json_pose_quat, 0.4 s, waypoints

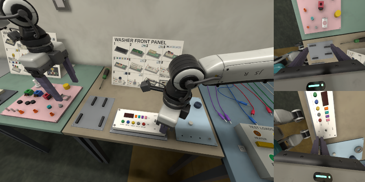R 346 -92 60, 0 0 -100, 90 -44 0, 7. L 462 305 148, 0 0 -100, 99 -10 0, 101. Base. Camera 151 3 452, 71 3 -70, 4 -100 0
{"right": {"position": [0.346, -0.092, 0.060], "rotation": [0.001, 0.849, 0.529, -0.001], "gripper": 0.007}, "left": {"position": [0.462, 0.305, 0.148], "rotation": [0.000, 0.743, 0.670, 0.001], "gripper": 0.101}, "base": [0.000, 0.000, 0.000]}

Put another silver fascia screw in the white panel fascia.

{"right": {"position": [0.343, -0.095, 0.053], "rotation": [0.001, 0.849, 0.528, -0.001], "gripper": 0.000}}
